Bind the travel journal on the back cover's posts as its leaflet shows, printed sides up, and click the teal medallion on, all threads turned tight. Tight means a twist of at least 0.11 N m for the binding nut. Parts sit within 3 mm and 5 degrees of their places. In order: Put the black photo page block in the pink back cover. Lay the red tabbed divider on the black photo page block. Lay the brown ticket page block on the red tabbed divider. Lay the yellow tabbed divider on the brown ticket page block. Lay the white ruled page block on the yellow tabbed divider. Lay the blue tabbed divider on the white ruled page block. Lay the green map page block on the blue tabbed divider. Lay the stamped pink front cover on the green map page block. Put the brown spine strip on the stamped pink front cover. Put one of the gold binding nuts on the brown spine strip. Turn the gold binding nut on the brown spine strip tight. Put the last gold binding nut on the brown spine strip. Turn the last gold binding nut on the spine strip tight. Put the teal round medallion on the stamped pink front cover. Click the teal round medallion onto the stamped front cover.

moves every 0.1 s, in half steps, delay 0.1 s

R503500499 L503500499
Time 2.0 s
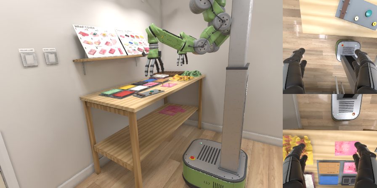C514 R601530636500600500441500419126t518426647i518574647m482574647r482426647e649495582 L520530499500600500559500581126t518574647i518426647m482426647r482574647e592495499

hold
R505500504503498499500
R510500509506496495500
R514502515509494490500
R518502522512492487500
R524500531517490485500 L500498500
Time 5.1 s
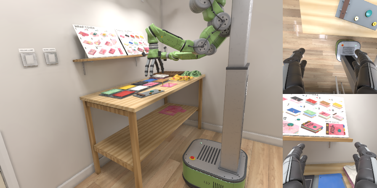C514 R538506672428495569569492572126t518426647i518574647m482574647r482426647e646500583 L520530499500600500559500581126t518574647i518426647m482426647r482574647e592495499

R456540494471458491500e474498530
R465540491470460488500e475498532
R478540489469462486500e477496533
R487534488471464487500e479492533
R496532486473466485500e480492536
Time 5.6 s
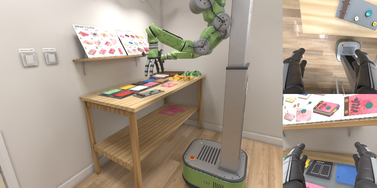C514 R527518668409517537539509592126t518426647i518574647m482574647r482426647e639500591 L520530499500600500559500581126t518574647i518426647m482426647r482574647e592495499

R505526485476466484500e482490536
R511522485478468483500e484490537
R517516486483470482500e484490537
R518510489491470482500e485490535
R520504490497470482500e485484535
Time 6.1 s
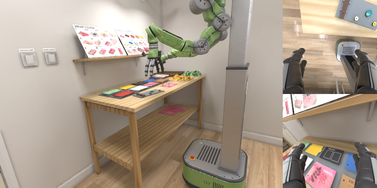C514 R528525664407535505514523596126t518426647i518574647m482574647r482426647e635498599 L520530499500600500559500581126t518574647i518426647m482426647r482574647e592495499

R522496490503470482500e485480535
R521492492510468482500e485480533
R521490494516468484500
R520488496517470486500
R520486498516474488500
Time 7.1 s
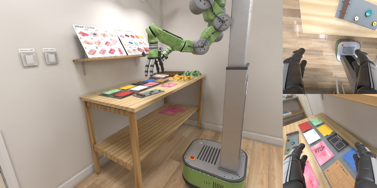C514 R539523661424560475470502595126t518426647i518574647m482574647r482426647e629489612 L520530499500600500559500581126t518574647i518426647m482426647r482574647e592495499

R506496500
R504496501503498499500
R503498499
hold
hold
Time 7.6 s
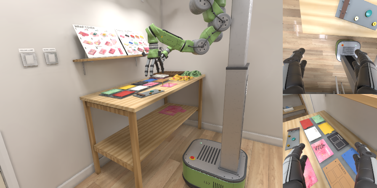C514 R540522661426562474466500594126t518426647i518574647m482574647r482426647e629488614 L520530499500600500559500581126t518574647i518426647m482426647r482574647e592495499

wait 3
R503498497
hold
hold
Re499494504 Le502498501
R503502499 L503502499
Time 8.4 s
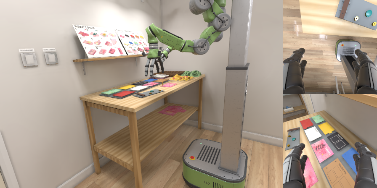C514 R540522661426562474466500594126t518426647i518574647m482574647r482426647e629488613 L520530499500600500559500581126t518574647i518426647m482426647r482574647e592495499

R503510499e499510504 L503512499e500512500
R501524498e497528503 L501526498e500526500
R500536500e497538503 L501536498e500538500
R500546500e499544502 L503546499e500546500
R503554499e499548502 L503556499e500556500
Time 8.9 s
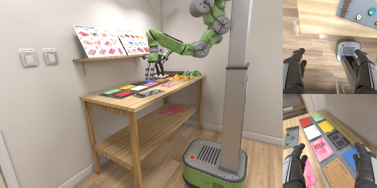C514 R540529661426562473466500594126t518426647i518574647m482574647r482426647e629493613 L520537499500600500559500581126t518574647i518426647m482426647r482574647e593500499

R503552499e499548502 L501552498e500554500
R503548499500500500500e499548502 L501548498e498548499
R501542498e499546502 L503544499e500544500
R501540498e499544502 L503542499e500544500
R501540498e499542502 L501540498e498544499
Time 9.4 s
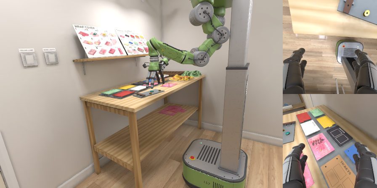C514 R540542661426562473466500594126t518426647i518574647m482574647r482426647e629506613 L521551499500600500559500581126t518574647i518426647m482426647r482574647e593514499

R503542499e499544502 L500544500e498544499
R503544499e500544500 L500544500e500546500
R503544499e499544502 L503544499e500546500
R501542498e499544502 L503542499e500544500
R501540498e499544502 L503542499e500542500
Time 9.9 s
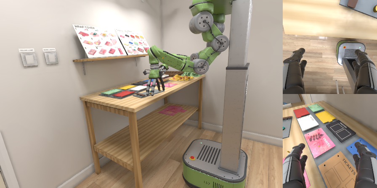C514 R540555661426562473466500594126t518426647i518574647m482574647r482426647e629518613 L520562499500600500559500581126t518574647i518426647m482426647r482574647e593526499

R501538498e499542502 L501540498e498540499
R503532499e499538502 L501532498e498534499
R503520499e499530502 L501520498e497526501
Le496514499
hold
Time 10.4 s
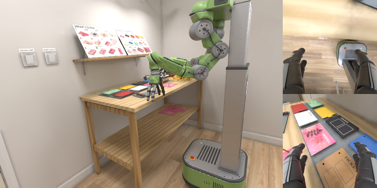C514 R540563661426562473466500594126t518426647i518574647m482574647r482426647e629528613 L520571499500600500559500581126t518574647i518426647m482426647r482574647e592535499

hold
hold
hold
B500499501
B500494508
L502500501 B500485521
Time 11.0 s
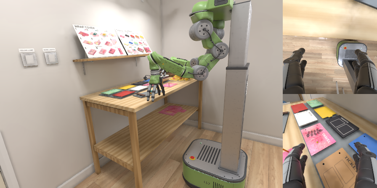C514 R540563661426562473466500594126t518426647i518574647m482574647r482426647e629529614 L521571498500600500559500581126t518574647i518426647m482426647r482574647e592536499

B501475536
B502466549
B502458559
B503453567
B503450572
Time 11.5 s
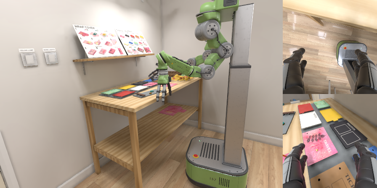C514 R528563657431562461451500587126t518426647i518574647m482574647r482426647e624529624 L536571494500600500544500590126t518574647i518426647m482426647r482574647e605536505

B504448574
B504449573
B504452569
B502457562
B502464552
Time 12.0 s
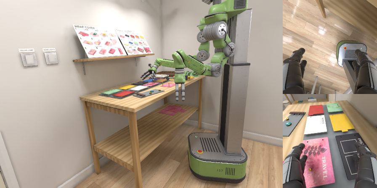C514 R510563647444562444429500571126t518426647i518574647m482574647r482426647e612529640 L561571492500600500519500598126t518574647i518426647m482426647r482574647e624536521

B501472541
B501481527
B500491513
B500494503
B500491499
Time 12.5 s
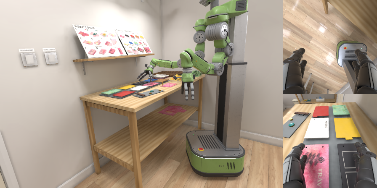C514 R504563642451562439422500563126t518426647i518574647m482574647r482426647e604529647 L571571493500600500508500600126t518574647i518426647m482426647r482574647e632536530

B500488499
hold
hold
hold
hold
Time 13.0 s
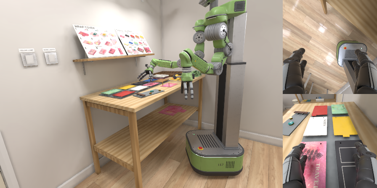C514 R504563646450561438422500563126t518426647i518574647m482574647r482426647e605529650 L572570497500600499508501600126t518574647i518426647m482426647r482574647e633536534

hold
hold
hold
R498500506t500503500i500497500m500497500r500503500
R491498508t500504501i500493502m500493502r500507502
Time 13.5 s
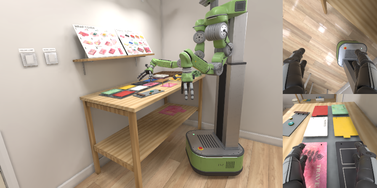C514 R504563645451562439422500563126t518426647i518574647m482574647r482426647e605529650 L571571496500600500508500600126t518574647i518426647m482426647r482574647e633536534

R481498515t500515504i500478505m500478505r500522505
R467498525t500501501i500498501m500498501r500502501
R452502539500500500500t500509502i500486503m500486503r500514503
R443502549t500494497i500510496m500510496r500490496
R448500545t500501500i500498500m500498500r500502500
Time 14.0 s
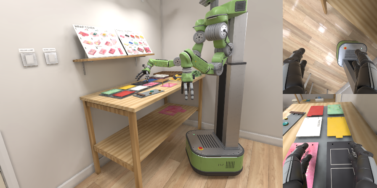C514 R495563652451561438422501562107t518436649i518559650m482559650r482441650e596524655 L571571496500600500508500600126t518574647i518426647m482426647r482574647e633536534

R462498534t500493497i500511496m500511496r500489496
R476498522502500501500
R488496511
R496496505i500503499m500503499r500497499
hold
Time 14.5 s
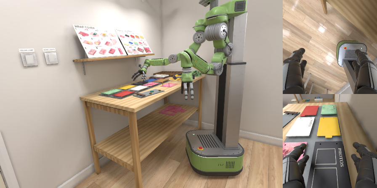C514 R487563659452561438421500562123t518430646i518569647m482569647r482431647e586516662 L571571496500600500508500600126t518574647i518426647m482426647r482574647e633536534

hold
hold
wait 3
R506504500
R510510501
R513518504
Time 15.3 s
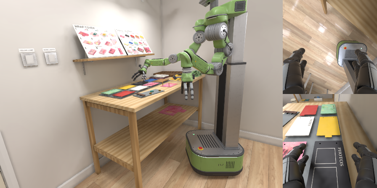C514 R487564659451562438422500562125t518429646i518570647m482570647r482430647e586517662 L571571496500600500508500600126t518574647i518426647m482426647r482574647e633536534

R515522505
R512526502
R506524500
R503518499
R503510499
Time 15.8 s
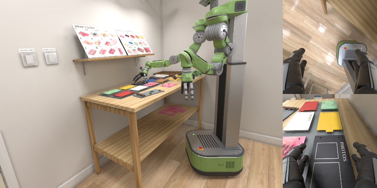C514 R490571660451562438422500562125t518429646i518570647m482570647r482430647e587519662 L571571496500600500508500600126t518574647i518426647m482426647r482574647e633536534

hold
R503500499
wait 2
Rt500505500i500497500m500497500r500503500
Rt500507500i500495500m500495500r500505500
Ri500495500m500495500r500505500
Rt500503500i500495500m500495500r500505500
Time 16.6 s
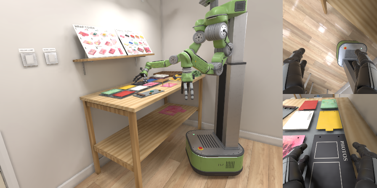C514 R490572660451562438422500562117t518434646i518567647m482567647r482433647e587519662 L571571496500600500508500600126t518574647i518426647m482426647r482574647e633536534

Rt500502500r500504500
Rm500499500r500500501
Rt500501501i500495501m500494501r500506501
Rt500506502i500487502m500485502r500515502
Rt500512503i500479503m500477503r500524503
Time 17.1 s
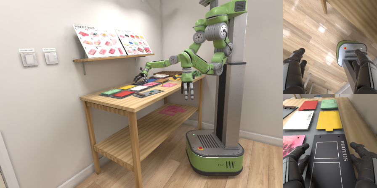C514 R490572660451562438422500562106t518438647i518560647m482564646r482436647e587520662 L571571496500600500508500600126t518574647i518426647m482426647r482574647e633536534

Rt500511502i500482502m500476503r500523503
Rt500495498i500511498m500499500r500501500
Ri500517497m500499500
Rt500491498m500498500r500502499
hold
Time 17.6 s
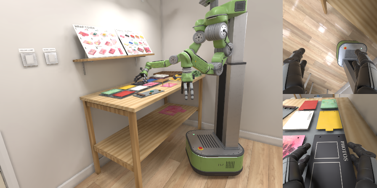C514 R490572660451562438422500562102t518440647i518558648m482564646r482436646e587520662 L571571496500600500508500600126t518574647i518426647m482426647r482574647e633536534

Rm500496500r500504500
hold
Rm500495501r500505501
R503496499
R503492499r500506501
R503486499m500494501r500506502
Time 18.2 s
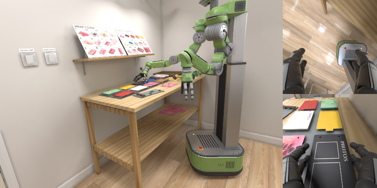C514 R490572660451562438422500562107t518438647i518561646m482564646r482436646e587520662 L571571496500600500508500600126t518574647i518426647m482426647r482574647e633536534

R502478501r500507502
R500472500m500493501
R500468500m500493502
R503472499r500508502
R503476499m500492502
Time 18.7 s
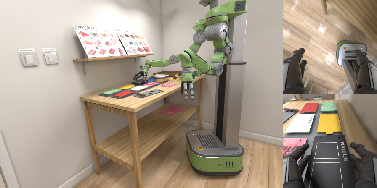C514 R489566660451562438422500562107t518438647i518561646m482564646r482436646e588518662 L571571496500600500508500600126t518574647i518426647m482426647r482574647e633536534

R503482499
R503488499r500508502
Rm500491502r500509502
hold
Rm500490501
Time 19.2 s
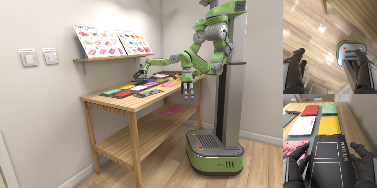C514 R490563660451562438422500562107t518438647i518561646m482564646r482437647e588518662 L571571496500600500508500600126t518574647i518426647m482426647r482574647e633536534

Rr500510501
R505496497
R517494486499500502500m500490502
R532490472m500489502r500511501
R549486459497498501500
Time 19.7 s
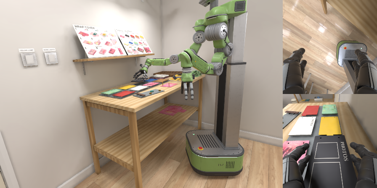C514 R491562659451561438422500562107t518438647i518561646m482563646r482437646e590519661 L571571496500600500508500600126t518574647i518426647m482426647r482574647e633536534

R560482448
R570482438495498503500m500488502
R575480434495496503500r500511502
R575482435496496501500m500487502
R566484443496496501500r500512502
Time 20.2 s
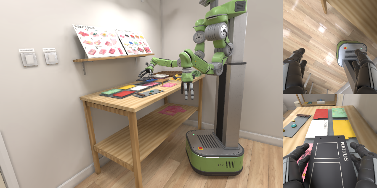C514 R507558645450559437421500562107t518438647i518561646m482564646r482437646e607527650 L572571496500600500508500600126t518574647i518426647m482426647r482574647e633536534

R552486454
R538490466497496501500m500486502
R522494482r500513502
R508498494
R503500499
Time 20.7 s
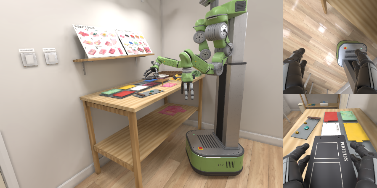C514 R519555634451558435420500560107t518438647i518561646m482563646r482437646e619530643 L572571496500600500508500600126t518574647i518426647m482426647r482574647e633536534

Rm500485502r500514502
Rr500514503
hold
Rr500515503 B498500500
Rm500484503 B496500500
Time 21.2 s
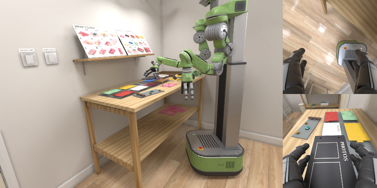C514 R519555634451557434420500560107t518438647i518561646m482563646r482437647e619530643 L571571496500600500508500600126t518574647i518426647m482426647r482574647e633536534

B494499500
Rr500516502 B493499500
B492499500
Rm500484502 B491499500
B490498501
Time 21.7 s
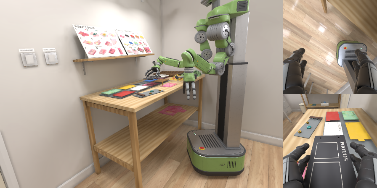C514 R523555634451557434420500560107t518438647i518561646m482563647r482437647e622530643 L575571496500600500508500600126t518574647i518426647m482426647r482574647e636536534

Rm500483502r500517502 B490498501
B490498500
B490499500
B490499500
Rr500518501 B491499500
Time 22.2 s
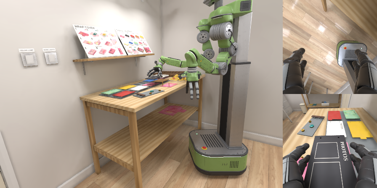C514 R528555634451557434420500560107t518438647i518561646m482563647r482437647e628530644 L581571496500600500508500600126t518574647i518426647m482426647r482574647e641536534

Rm500482501 B492499500
B493499500
Rr500518502 B494499500
B495499500
Rr500519502
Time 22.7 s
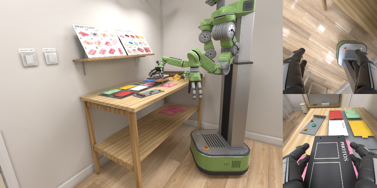C514 R532555635451557434420500560107t518438647i518561646m482563646r482437646e632530644 L585571497500600500508500600126t518574647i518426647m482426647r482574647e645536534

Rm500481502 B498500500
hold
Rr500520502 B498500500
B497499500
Rm500480502 B495499501
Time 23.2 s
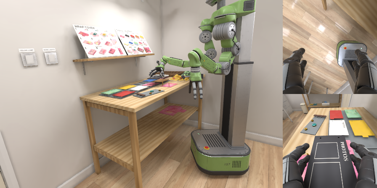C514 R533555634451558434420500560107t518438647i518561646m482563646r482437646e633530644 L586571497500600500508500600126t518574647i518426647m482426647r482574647e647536534

B494499501
B492499500
Rr500521503 B491499500
B491499500
Rm500479503 B490498500
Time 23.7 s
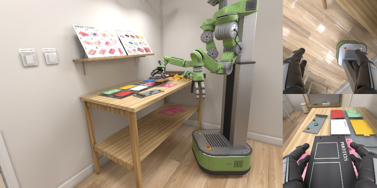C514 R537555635451557434420500560107t518438647i518561646m482563646r482437646e637530644 L590571497500600500508500600126t518574647i518426647m482426647r482574647e651536535

B490498500
Rr500522502 B490499500
B490499500
Rm500478502 B490498500
B491498501
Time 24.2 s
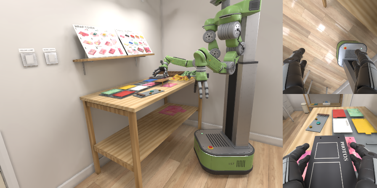C514 R542555635451557434420500560107t518438647i518561646m482563646r482437646e642530644 L595571497500600500508500600126t518574647i518426647m482426647r482574647e656536535

B492499501
B493499500
Rr500523502 B495499500
Rm500477502 B497500500
hold
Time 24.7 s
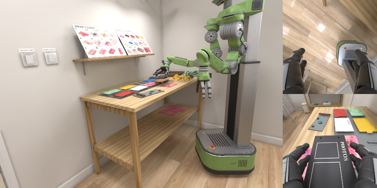C514 R546555635451557434420500559107t518438647i518561646m482563646r482437646e646530645 L599571497500600500508500600126t518574647i518426647m482426647r482574647e660536535

B499500500
B498499500
Rm500476502r500524502 B496499500
B495499500
B493499500
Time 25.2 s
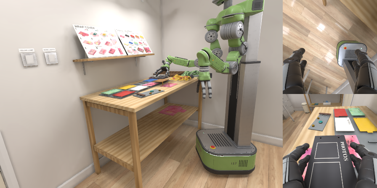C514 R547555635451558434420500560107t518438647i518561646m482563646r482437646e647530645 L600571497500600500508500600126t518574647i518426647m482426647r482574647e661536535

B492499500
B491499500
Rm500475502 B490499500
Rr500525502 B490499500
B490499501
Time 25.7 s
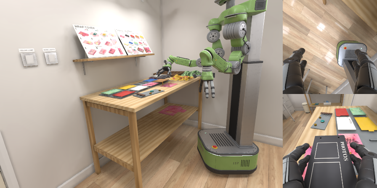C514 R552555635451557434420500560107t518438647i518561646m482563647r482437646e651530645 L605571498500600500508500600126t518574647i518426647m482426647r482574647e666536535

B491498501
Rm500475501 B492499500
B494499500
Rm500474501 B496499500
Rr500526502
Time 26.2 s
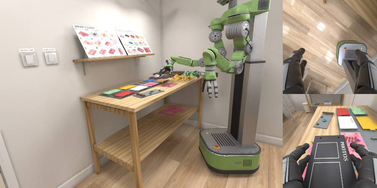C514 R556555635451557434420500559107t518438647i518561646m482562646r482437646e656530645 L610571498500600500508500600126t518574647i518426647m482426647r482574647e670536536

hold
hold
hold
hold
Rm500474502r500527501
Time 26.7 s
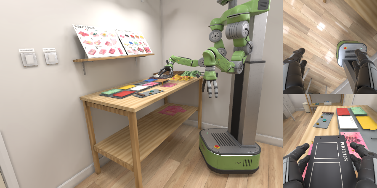C514 R556555636452557434420500559107t518438647i518561646m482562646r482437646e656530645 L610571498500600500508500600126t518574647i518426647m482426647r482574647e671536536

R502500501
R503504499
R505512497
R511520497m500473502
R525524495r500527502
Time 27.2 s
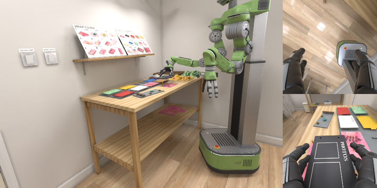C514 R557557635452557434420500559107t518438647i518561646m482563646r482437646e657531645 L610571498500600500508500600126t518574647i518426647m482426647r482574647e671536536

R544520495
R552512493r500528502
R548504494m500472502
R535500494
R520500496
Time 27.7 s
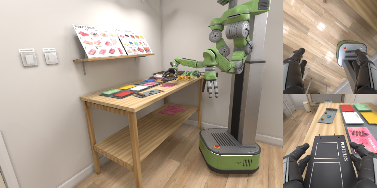C514 R568561634451557434420500560107t518438647i518561646m482563646r482437646e666533641 L610571498500600500508500600126t518574647i518426647m482426647r482574647e671536536

R511500499
hold
Rr500529502
Rm500471502
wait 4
R499500496
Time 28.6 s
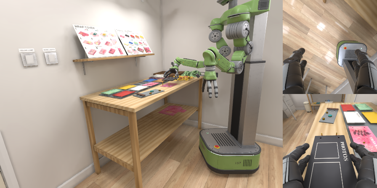C514 R569561634452557434420500559107t518438647i518561646m482563646r482437646e668533640 L610571498500600500508500600126t518574647i518426647m482426647r482574647e671536536

R495500488r500530502
R491500482m500470502
R488498479
R488500477
R488500477r500530501
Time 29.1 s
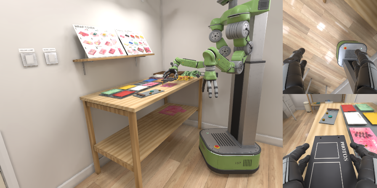C514 R567562630452558434419500559107t518438647i518561646m482563646r482438646e667534640 L610571498500600500508500600126t518574647i518426647m482426647r482574647e671536536

R491498482
R492498487499498502500
R495500490r500531501
R498500493500500500500m500469501
R501502498
